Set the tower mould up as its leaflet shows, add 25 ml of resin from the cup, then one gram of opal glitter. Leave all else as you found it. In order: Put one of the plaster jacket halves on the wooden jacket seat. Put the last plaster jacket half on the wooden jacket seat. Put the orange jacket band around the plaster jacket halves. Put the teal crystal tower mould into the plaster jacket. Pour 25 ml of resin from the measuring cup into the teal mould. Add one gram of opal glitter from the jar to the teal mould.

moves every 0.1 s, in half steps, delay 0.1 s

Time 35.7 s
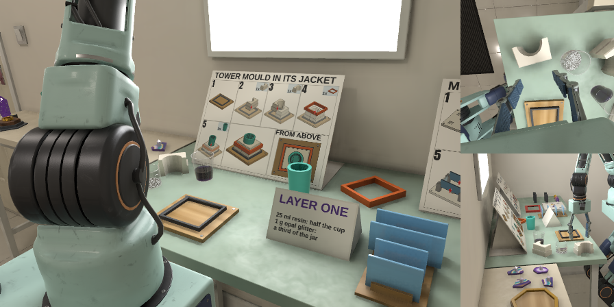C521 R432588453499600500538500593071e463462391

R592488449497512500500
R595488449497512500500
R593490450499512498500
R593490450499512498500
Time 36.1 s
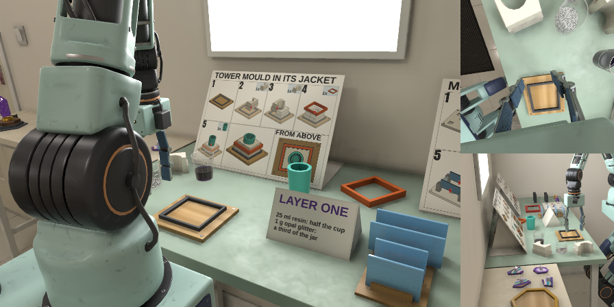C521 R452586442499600500546500589069e469456379

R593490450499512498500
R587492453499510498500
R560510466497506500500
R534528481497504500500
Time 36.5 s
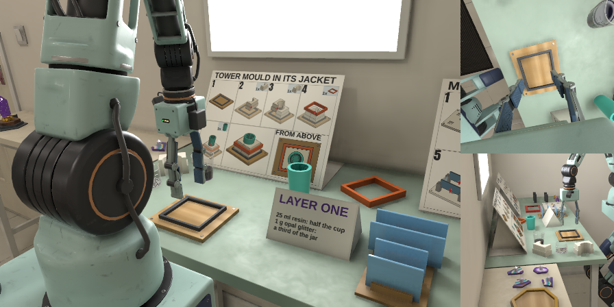C521 R472584431499600501553500585069e472452368

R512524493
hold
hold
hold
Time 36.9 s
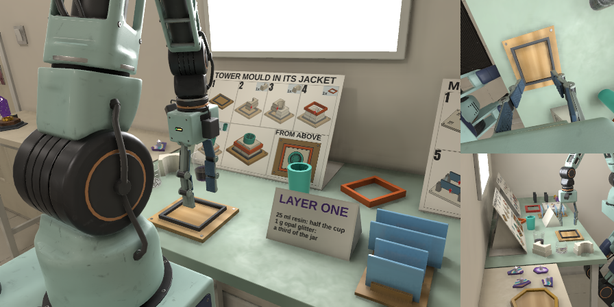C521 R476587429499600500555501584069e474453370

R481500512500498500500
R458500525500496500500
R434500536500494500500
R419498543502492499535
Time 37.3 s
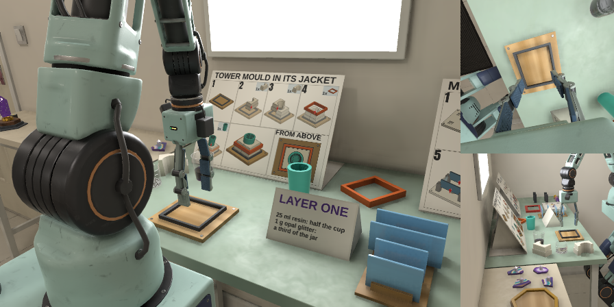C521 R472587431499600500554501584069e473453371

R410498547502490499500
R407498550500490500500
R408498551501490502500
R408498551501490502500
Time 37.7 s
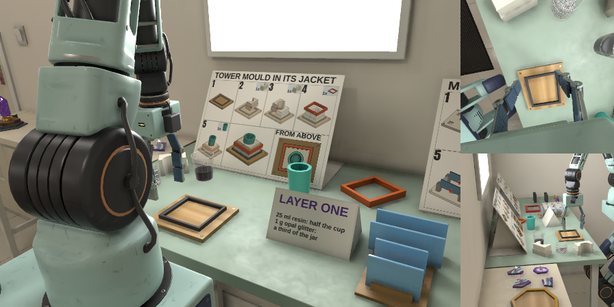C521 R453587441500600500548500588093e469456380

R408498548501492502500
R410498547501492502500
R410498547501490502500
R411500549501490502500
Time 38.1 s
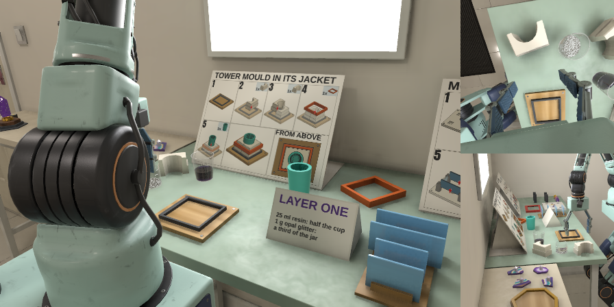C521 R434586452500600500542500591104e463461390

R428500541500492500500
R450500526
R474500512501498502500
hold
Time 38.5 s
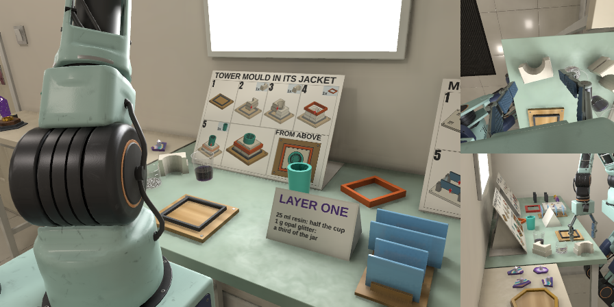C521 R418586460500600499537501593104e457467399

hold
hold
R500516500
R500534500503498500500
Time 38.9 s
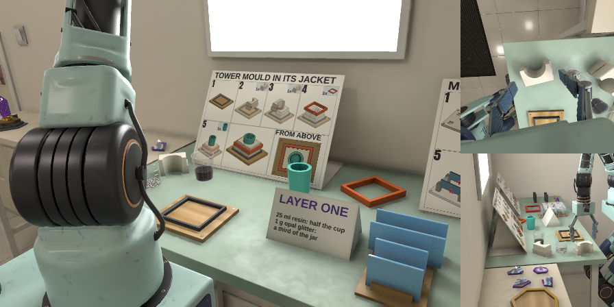C521 R417586461499600500536501593104e457468399

R501542502
R500536500501500502465
R500524500
R500508500
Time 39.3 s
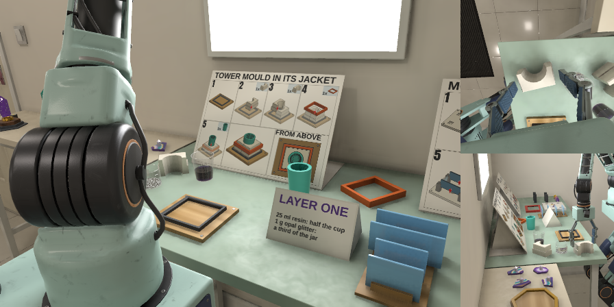C521 R417594461499600501536500593104e456470402

hold
hold
hold
hold
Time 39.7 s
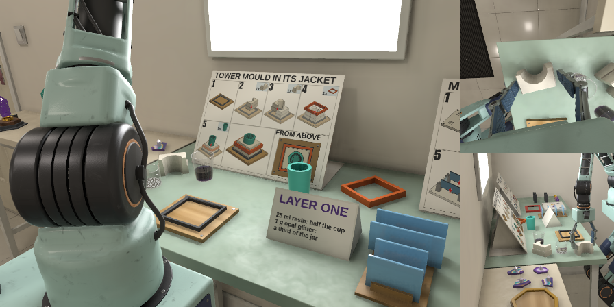C521 R417595461498600501536500593090e456471402

hold
hold
hold
R502496499
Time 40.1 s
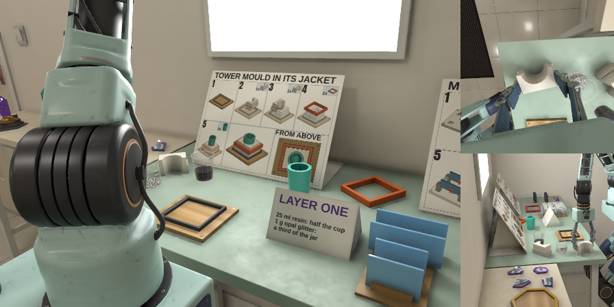C521 R417595461498600501536500593079e456471402

R508480497
R521462488500502500500
R554464471500506500500
R584478455500510500500
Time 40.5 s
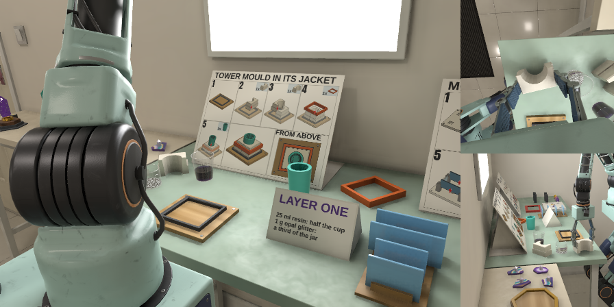C521 R419591460499600501536500593079e458468399

R601486447499510498500
R602486446497510500500
R600486446497510500500
R601486444499512498500
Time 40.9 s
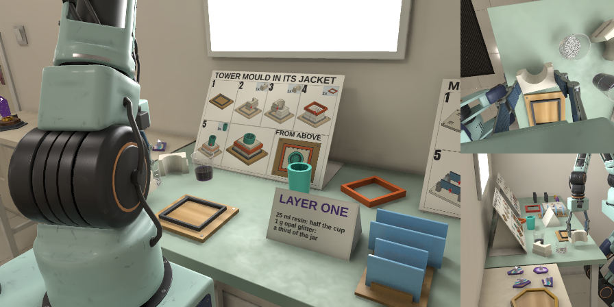C521 R439587449498600501543499590079e466460387

R601486444499512498500
R601486447499510498500
R601488447499510498500
R595490449497510500500
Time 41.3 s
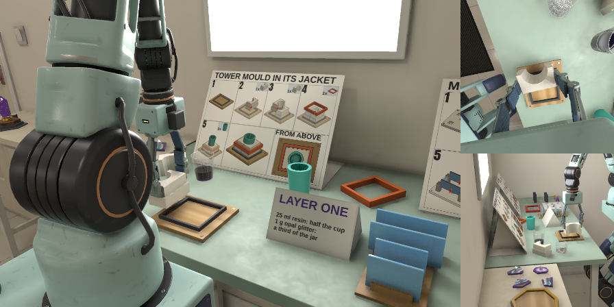C521 R461585437499600501550499587079e470454373

R567508463497508500500
R537524479
R514522492
hold
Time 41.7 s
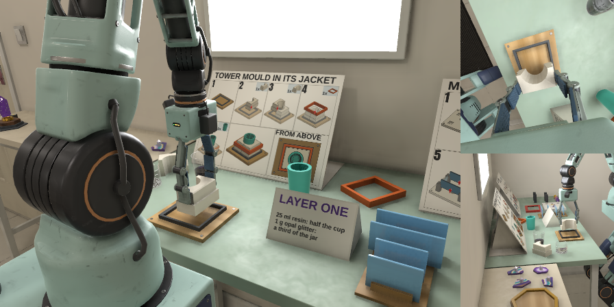C521 R476586429498600501555500584079e473452368

hold
hold
R501508502503500500500
R502516503
